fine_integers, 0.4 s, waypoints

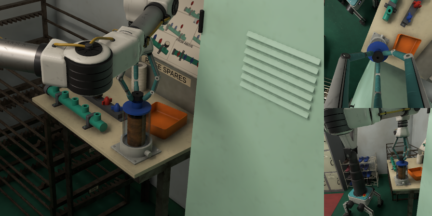R 569 -158 196, 0 0 -100, 97 26 0, 31, tips 0 -21 199, 19 11 199, -19 11 199. Base. Camera 63 -1421 951, 36 78 -50, 92 -40 5
56851,-15842,19589,-19130,-24917,-52,3084,0,-2145,19900,1882,1083,19887,-1940,1097,19866,0,0,0

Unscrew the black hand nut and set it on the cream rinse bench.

56755,-15776,19561,-15354,-27447,49,1588,0,-782,19497,440,-266,19284,-331,24,19268,-9,12,0
